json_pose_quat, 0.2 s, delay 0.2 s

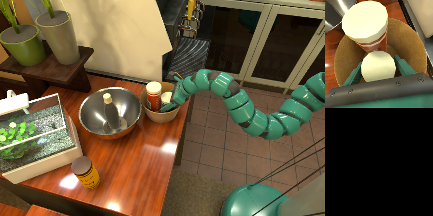R 729 -150 70, 62 1 -79, 1 -100 0, 84. Camera 575 499 824, 16 -62 -77, -97 -26 0
{"arm": {"position": [0.729, -0.150, 0.070], "rotation": [0.001, -0.945, -0.007, -0.326], "gripper": 0.084}}

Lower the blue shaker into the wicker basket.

{"arm": {"position": [0.702, -0.151, 0.124], "rotation": [0.002, -0.945, -0.008, -0.326], "gripper": 0.089}}
